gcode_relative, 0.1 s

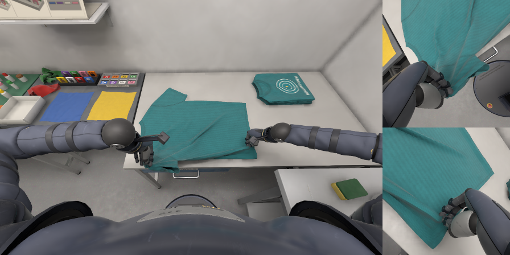R 420 -306 870, -25 -7 -97, 93 26 -26, 0, tips 15 51 119, 23 57 126, 4 58 126, -12 50 122, -28 52 109. L 280 158 1017, -50 0 -87, -87 0 50, 0, tips 13 -53 119, 21 -49 123, 2 -56 125, -12 -50 122, -27 -51 110. Base. Head 0 58. Camera 119 0 1533, 53 0 -85, 0 -100 0

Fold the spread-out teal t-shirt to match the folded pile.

T1 G91 G1 X-4.2 Y-3.0 Z4.5 A-0.3 B0.8 C-0.8 S0.0
T2 G91 G1 X3.6 Y-1.1 Z1.4
